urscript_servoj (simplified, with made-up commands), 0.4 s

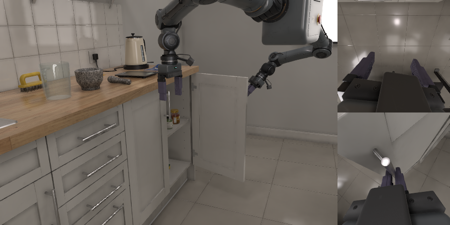R joints -30 46 18 97 -59 4 18, 347 -404 584, 46 55 -70, 77 -64 0, 12. L joints -23 100 9 123 -73 0 126, 326 444 752, 0 0 -100, 0 -100 0, 94. Torso joints 482. Base. Camera -345 1363 1004, 57 -77 -28, -81 -59 -4
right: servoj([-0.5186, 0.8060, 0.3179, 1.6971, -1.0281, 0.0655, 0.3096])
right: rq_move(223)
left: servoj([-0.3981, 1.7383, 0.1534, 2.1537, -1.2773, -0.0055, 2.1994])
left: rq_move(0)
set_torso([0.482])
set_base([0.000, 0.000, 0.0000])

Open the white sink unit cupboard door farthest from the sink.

right: servoj([-0.3019, 0.9861, 0.1576, 1.3286, -1.1302, 0.2714, 0.1335])
right: rq_move(158)
left: servoj([-0.3958, 1.7439, 0.1567, 2.1456, -1.2794, 0.0001, 2.1944])
set_base([0.000, 0.000, 0.0001])
